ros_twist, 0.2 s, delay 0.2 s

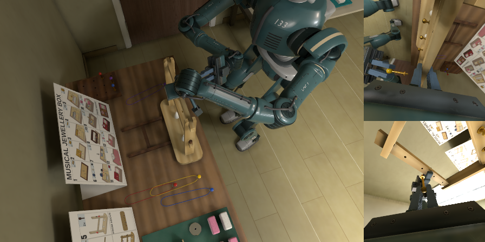R 452 72 325, 93 23 28, 11 56 -82, 12. L 548 91 327, -6 -42 -90, 98 -19 2, 13. Base. Camera 755 532 1097, -19 -39 -90, -89 46 -2

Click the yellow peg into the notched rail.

right_twist: {linear: {x: 0.050, y: -0.001, z: -0.003}, angular: {x: 0.00, y: -0.01, z: 0.04}}
right_gripper: {position: 0.000}
left_twist: {linear: {x: 0.000, y: 0.000, z: 0.000}, angular: {x: 0.00, y: 0.00, z: 0.00}}
left_gripper: {position: 0.000}
cmd_vel: {linear: {x: 0.000, y: 0.000}, angular: {z: 0.00}}
